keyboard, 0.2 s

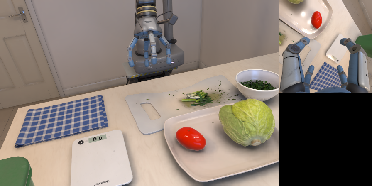R 1 275 604, -2 88 -48, -98 -11 -15, 99, tips 0 -57 124, 55 0 125, 0 55 125, -55 0 125. Camera 521, -6 53 84, 99 11 0

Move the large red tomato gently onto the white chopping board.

> d31 f25 s24 i1 e1 l2 z3 thumb 0 4 0
